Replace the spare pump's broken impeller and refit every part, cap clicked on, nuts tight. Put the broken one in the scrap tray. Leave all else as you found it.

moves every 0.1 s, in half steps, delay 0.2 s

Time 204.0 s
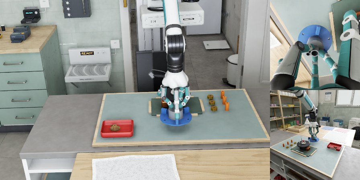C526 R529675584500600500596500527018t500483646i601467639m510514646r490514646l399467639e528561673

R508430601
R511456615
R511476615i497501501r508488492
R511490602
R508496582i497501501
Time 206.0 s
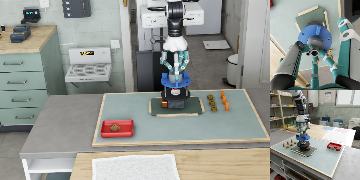C526 R534657625500600500596500527018t500483646i589471645m510513646r489514646l400467640e530526701

hold
hold
hold
R499512503
R499530503
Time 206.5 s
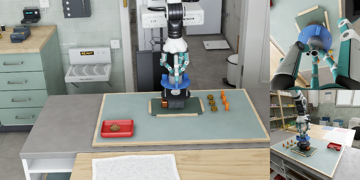C526 R533658625500600500596500527018t500483646i589471645m510513646r489514646l400467640e530527700

R499540503
R499540503
R498532505
R497522503
R497514503
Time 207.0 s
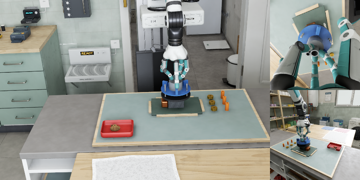C526 R534668625500600500596500527018t500483646i589471645m510513646r489514646l400467640e530530696

R499510503
R499504503
hold
hold
hold
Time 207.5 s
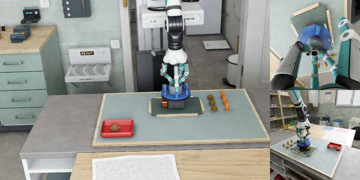C526 R533671625500600500596500527018t500483646i589471645m510514646r489514646l400467640e530532693

hold
R499500503t500508496m497494497r504494497
Rt500499500m500499500r500499500
Rm500501500r500501500
Rm500501500r499501500
Rt500500499m500501499
Rt500499500i502499499m501501500r499501500l499500499
Rt500495500i503499499m504505500r497504500l498500499
Rt500492500i513496493m505506500r496506500l495498496
Rt500494500i516495490r497504500l493498494
Ri515495490m502503500
Ri511496492r500501500l489497491
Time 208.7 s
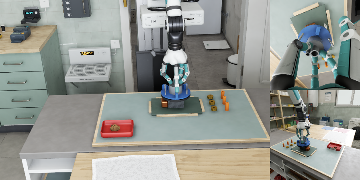C526 R534671625500600500596500527030t500477646i594469643m513518646r486518647l400467640e530532693

Ri507498494l489497491
Rl492497493
Ri503499497
Ri502499498l497499497
hold
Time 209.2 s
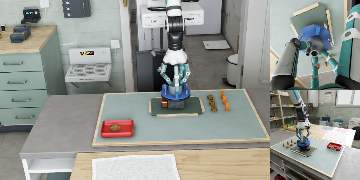C526 R534671625500600500596500527036t500474646i609465632m515521646r485521647l390464632e530532693

R496490501i504499496
R496476501i504499496
R501464502
R503458503
R520462508500504500500
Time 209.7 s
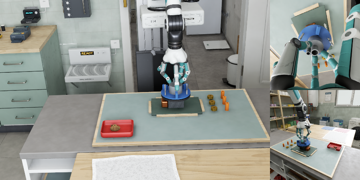C526 R533669625500600500596500527036t500474646i610464632m515521646r485521647l387463629e530531694

R545470514500506500500
R573480521500508500500
R596488526500512500500
R611498531500514500500
R615506532500514500500
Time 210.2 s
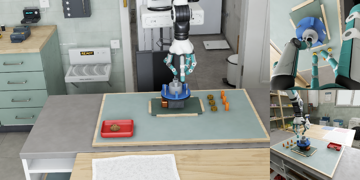C526 R540661627500600500597500524036t500474646i610464631m515521646r485521647l387463629e534527700

R613518532500512500500
R611532531501512497500
R604550529501514497500
R589568524499514498500
R567580521499512498500
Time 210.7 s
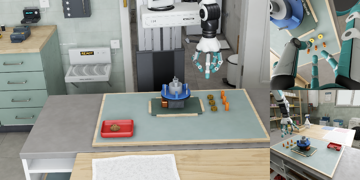C526 R573665635499600500599501511036t500474646i610464631m515521646r485521647l387463629e548528701

R543584513499512498500
R520572508499510498500
R506554504499506498500
R501530504
R499512503
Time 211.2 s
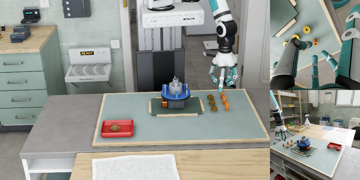C526 R589685639499600500600501499036t500474646i610464631m515521646r485521647l387463629e560541694

hold
hold
R498496501
hold
hold
R498498501
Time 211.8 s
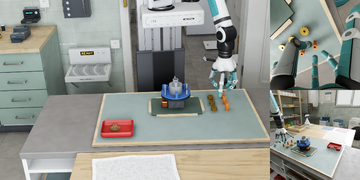C526 R590689640500600500600500498036t500474646i610464631m515521646r485521647l387463629e561543692

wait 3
R497514503t500503500i502499498m498498500r502497500
R497530503t500505500m497496500r503496500
R496532501
R496520501t500502499m499498499r502498499
R499508503t500507497i500500499m496495497r504494497l504501503
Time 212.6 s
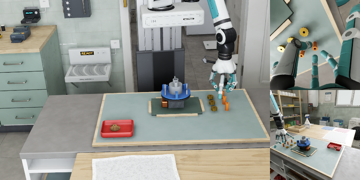C526 R590692640500600500600500498032t500476646i611464631m514520646r486519647l387463629e562545690

R499502503t500501500i502499498m500499500r501499500l501500500
Rt500505498i501500499m497496498r503496498l502501502
Rt500509496i499501501m495493497r505493496l504501503
Rt500498501i503499497m501501501r499501501l498499499
Rt500496504m500501503r500500503
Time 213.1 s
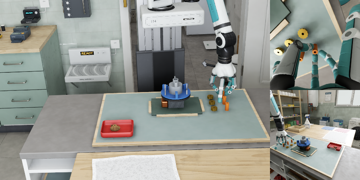C526 R589696640500600500600500498021t500482645i610464632m511516645r490515645l389464631e562548689

Rt500497502i504498496m502502502r498502502l497499498
Rt500504498i501500499m498497498r502497498l502501502
Rt500501500i503499497m499499500r501499500l499500499
Rt500503501i503499497m498498501r502498501l499500499
hold
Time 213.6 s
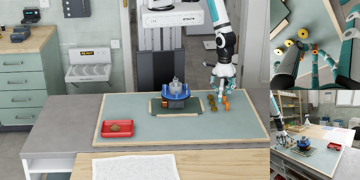C526 R589696639500600500600500498018t500483645i610464632m510514646r491513646l388463630e562548689

Rt500504500m498497500r502496500
Rt500499500m497496500r500499500
Rt500501499m499499499r501499499
Rt500505498i502500498m498497498r503497498l502501501
Rt500509495i498501501m497496496r505495496l506502505
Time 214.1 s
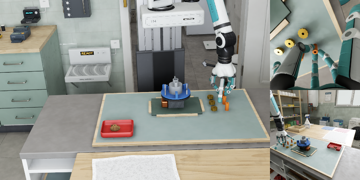C526 R589695639500600500600500498013t500485647i610464632m509512647r492511647l387463629e562548689

R498496501t500507497i495502504m497496497r504495497l506502505
R498484501500502500500i495501504l506502505
R496468501i497501502l506502505
R492450503i499500501l506502504
R484434503l506502504
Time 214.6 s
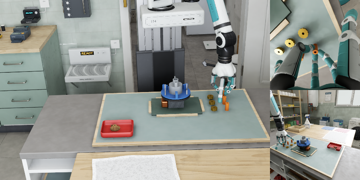C526 R590694639500600500600500498012t500486646i603467638m508512646r492511646l394465634e562547690

R467418503i501500499m497495497l506502504
R448410501l507502504
R423416499l507502504
R406430499500502500500t500507496i502499499m496494497r504495497l507502504
R394446499t500508495m495494496r505494496l505502503
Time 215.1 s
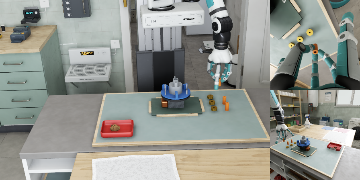C526 R583677639500600500600500497012t500486646i598468641m509512646r492511647l403468641e555534697

R387460499l504501502
R383472499
R386480500t500507496
R396488500501502502500
R413492501
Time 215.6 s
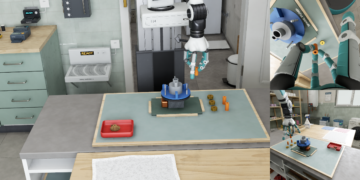C526 R556663639501600500600499496011t500486646i600468640m508512646r492510646l410471645e539524705

R435496502
R454498501
R475498500
hold
R499498503
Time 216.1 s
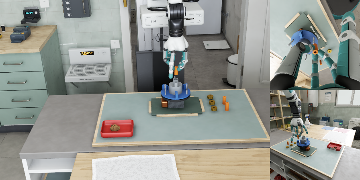C526 R535662639500600500600500496011t500486646i600467640m508512646r492510646l411471645e530522706

hold
hold
hold
R499500503
hold
hold
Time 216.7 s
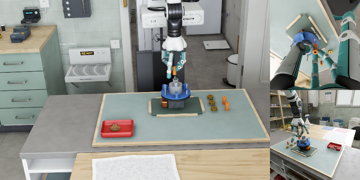C526 R534662638500600500600500496011t500486646i600467640m508512646r492510646l411471645e530522706

hold
R498504501
R500508500
R500510500
R499508503
R499508503
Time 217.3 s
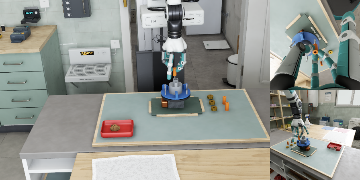C526 R534663638500600500600500496011t500486646i600467640m508512646r492510646l411471645e530523705

R499508503
hold
hold
hold
R497514503
